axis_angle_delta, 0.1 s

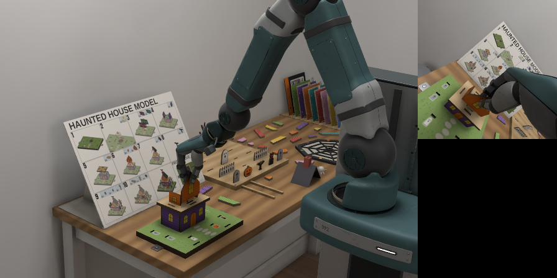R 53 -471 953, -8 -7 -99, 6 -100 7, 0, tips 15 39 124, 21 54 125, 5 53 125. Base. Camera 1202 486 1620, -74 -58 -35, -63 78 3

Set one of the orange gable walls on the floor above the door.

position: 0.0 0.0 0.0; rotation: 0.70 0.11 -0.71 0.3; thumb: 0.0 0.9 -0.3; index: 0.0 -0.6 -0.2; middle: 0.0 -0.4 -0.2
base: 0.0 0.0 0.0
